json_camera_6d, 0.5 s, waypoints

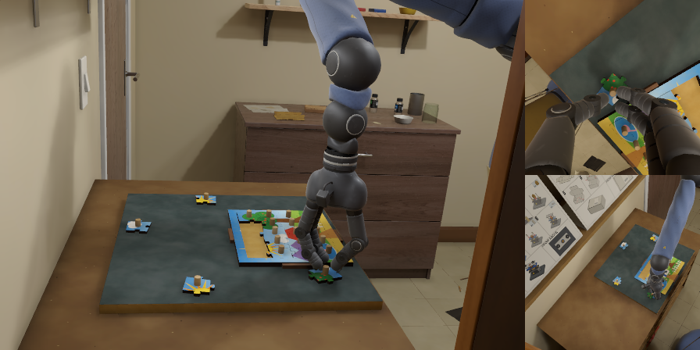R 124 155 1053, -7 95 30, -87 -21 46, 11, tips 0 -17 177, 15 16 178, -15 16 178. Base. Camera 510, 7 -95 -30
{"arm": {"position": [0.124, 0.155, 1.053], "rotation": [-0.496, 0.231, -0.837, -0.865, -0.208, 0.456], "gripper": 0.011, "thumb": [0.000, -0.017, 0.177], "index": [0.015, 0.016, 0.178], "middle": [-0.015, 0.016, 0.178]}, "base": [0.000, 0.000, 0.000]}

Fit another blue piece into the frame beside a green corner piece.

{"arm": {"position": [0.124, 0.161, 1.054], "rotation": [-0.496, 0.229, -0.837, -0.865, -0.209, 0.456], "gripper": 0.002, "thumb": [0.000, -0.012, 0.176], "index": [0.015, 0.011, 0.178], "middle": [-0.015, 0.011, 0.177]}, "base": [0.000, 0.000, 0.000]}
